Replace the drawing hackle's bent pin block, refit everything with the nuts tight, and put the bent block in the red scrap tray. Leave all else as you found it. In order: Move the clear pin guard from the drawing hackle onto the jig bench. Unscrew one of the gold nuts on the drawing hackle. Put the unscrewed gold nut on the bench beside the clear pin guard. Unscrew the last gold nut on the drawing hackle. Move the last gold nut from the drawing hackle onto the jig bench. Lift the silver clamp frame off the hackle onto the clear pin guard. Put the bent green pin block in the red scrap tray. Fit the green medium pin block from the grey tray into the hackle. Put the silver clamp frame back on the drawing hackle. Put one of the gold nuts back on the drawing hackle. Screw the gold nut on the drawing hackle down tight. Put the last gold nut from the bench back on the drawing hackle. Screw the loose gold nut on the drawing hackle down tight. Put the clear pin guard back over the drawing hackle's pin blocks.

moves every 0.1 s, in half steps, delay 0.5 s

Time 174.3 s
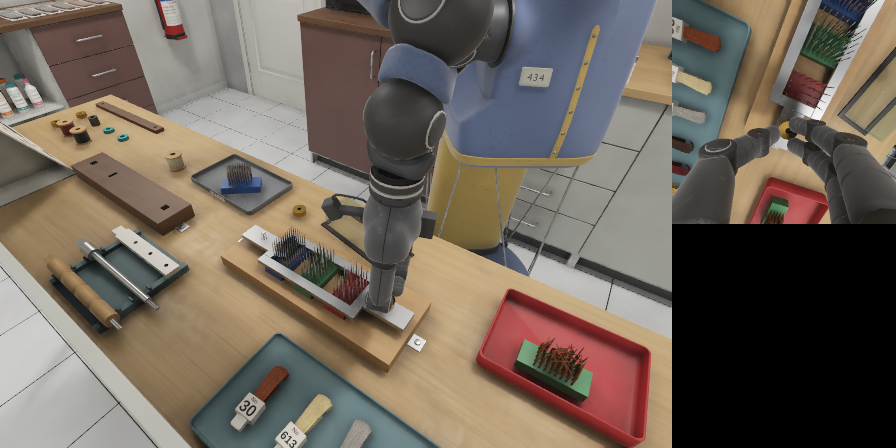C542 R518605333500600500511500599009t500484677i515515678m485515678e477475428

R506496506500398500500
R506496506498400499500e519482500
R504498508498402499500e517484499
R502498507500402500500
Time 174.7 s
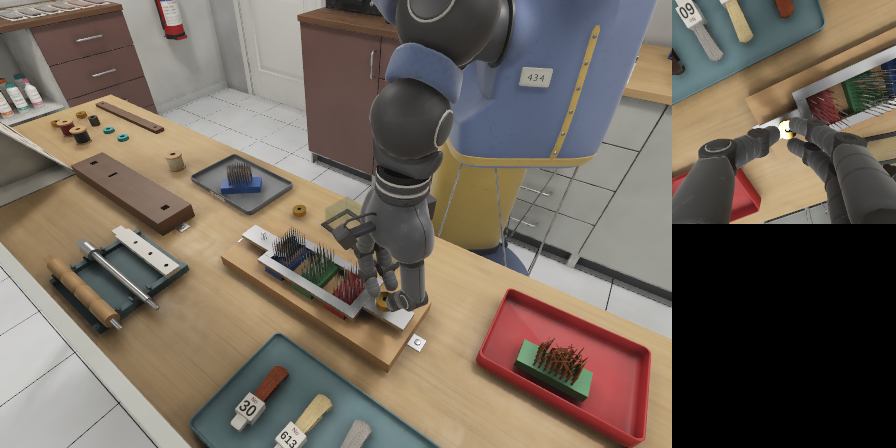C542 R519605334500600500441500581009t500484677i515515678m485515678e482469428

R503496505500402500500
R500496506500404500500
R500502506500420500500e507496498
R501514504498456499500e475526492
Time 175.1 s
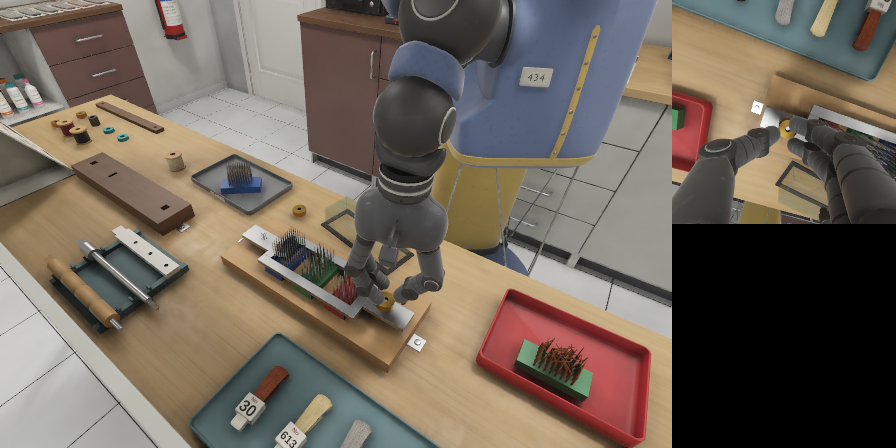C542 R520605335500600500402500518009t500484677i515515678m485515678e488464428

R501522503500500500500e449550488
R502516501500546500500e449552488
R504514501501574498500e459546491
R504514499501586498500i500502502m500502502e468540490
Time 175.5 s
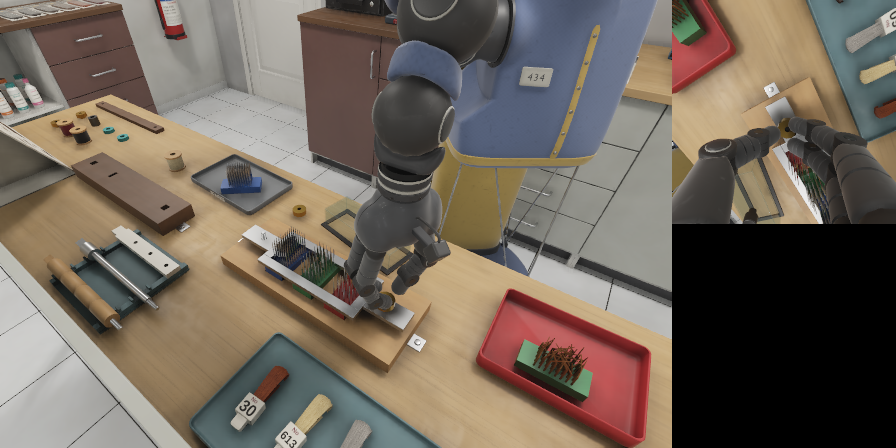C542 R520605336500600500413500451009t500484677i515515678m485515678e494459428

R504514499503594499500m500502502e470538489
R503514497501598498500i500503502m500503502e470540489
R501514498501600498500i500504503m500503503e469540492
R501514498501600498500i500505503e469540492
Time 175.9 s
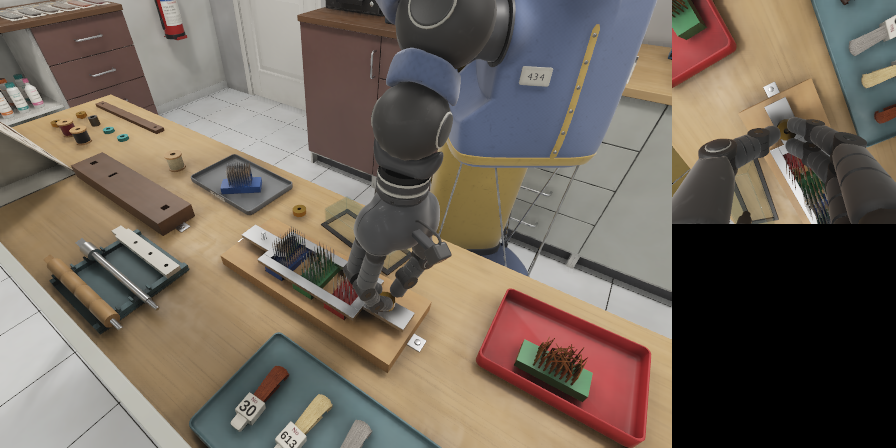C542 R519607335500600499404499473007t500484677i515513677m485513677e485466427

R501514498501598498500i500506503m500503503
R498514499501598498500i500506503m500503503
R496516499498598499500i500506503
R496516499498594499500i500507503
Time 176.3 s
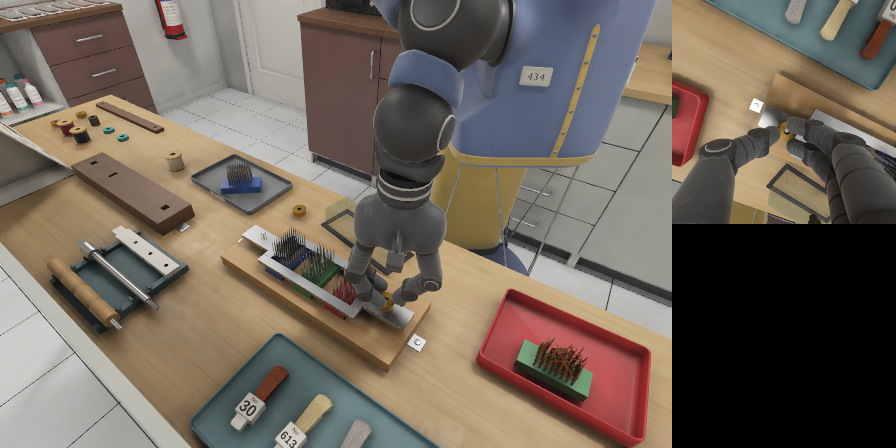C542 R519607334499600500410499543007t500484677i515512677m485514677e481472426

R496516501498590499500m500503503e482524497
R495516503500592500500i500507503e482524497
R495516503499596502500e478532497
R495516503499598502500i500508503
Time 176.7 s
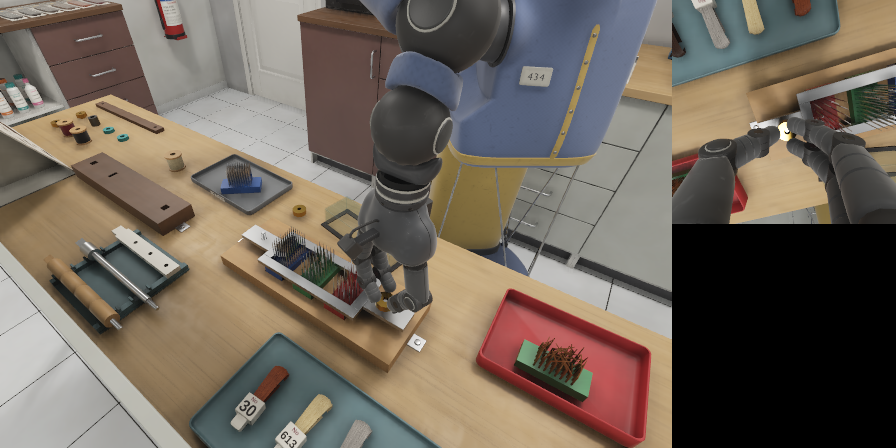C542 R519606334500600501461499592007t500484677i515513677m485515677e477477426

R494516505499598502500
R496516507499600502500
R496518507499600502500
R497516510499598502500i500507503e475536499
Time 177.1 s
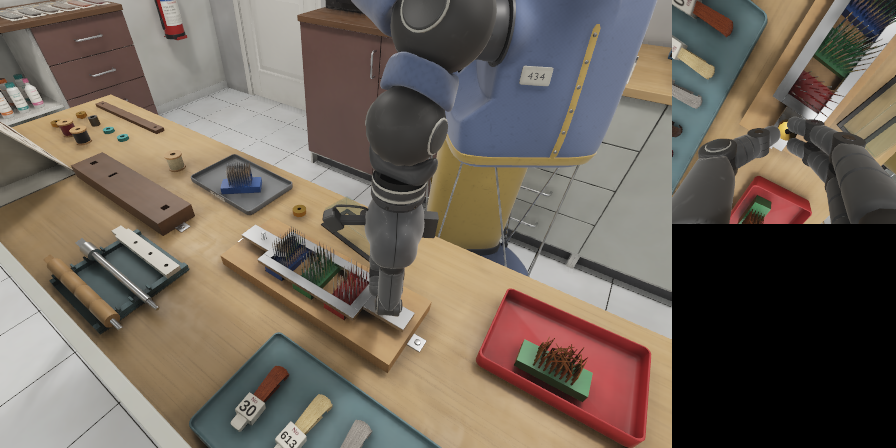C542 R518606333500600501528499596008t500484677i515514678m485515678e474480426

R497516510501598503500e478536497
R499518510501600503500e482532497
R499518510501600504500e485528495
R501518509501598503500e488526492
